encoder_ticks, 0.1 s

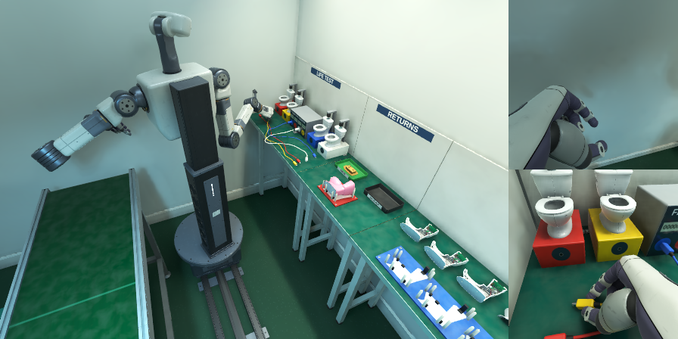R joints -9 -1 63 115 -20 -68 84, 204 -663 21, 43 -38 -82, -66 -76 0, 2, tips 14 34 124, 16 56 126, 7 46 62, -10 43 56, -22 42 51. L joints -9 69 -12 131 67 -39 40, 400 202 125, -10 -57 -82, -98 17 0, 12, tips 15 -28 124, 15 -65 125, 6 -44 74, -10 -40 66, -22 -39 59. Torso joints 723. Base. Camera -1088 403 894, 63 -46 -63, -60 -80 -2
1947,2032,2760,3351,1825,1278,3002,2,14,34,124,16,56,126,7,46,62,-10,43,56,-22,42,51,1940,2836,1914,3535,2814,1603,2508,12,15,-28,124,15,-65,125,6,-44,74,-10,-40,66,-22,-39,59,723,0,0,2048

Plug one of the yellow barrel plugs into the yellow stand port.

1948,2030,2761,3344,1824,1287,3005,0,18,49,120,19,43,121,7,46,62,-10,43,55,-21,41,51,1940,2836,1913,3535,2813,1603,2509,12,15,-28,124,14,-66,125,6,-44,75,-10,-41,67,-21,-39,60,724,0,0,2048
